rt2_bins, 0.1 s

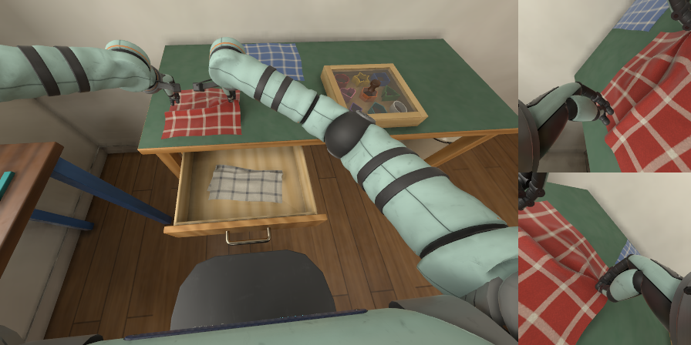R 657 35 846, 0 0 -100, 100 0 0, 0, tips 11 41 101, 17 39 102, 4 46 104. L 660 211 844, 0 0 -100, -100 0 0, 0, tips 12 -54 98, 19 -43 102, 4 -33 101. Base. Head -5 50. Camera 187 -6 1256, 44 -6 -89, -9 -100 2

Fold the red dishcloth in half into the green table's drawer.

0 128 128 128 128 128 128 255 128 128 128 128 128 128 128 128 128 128 128 128 128 128 128 255 128 128 128 128 128 128 128 128 128 128 128 128 128 128
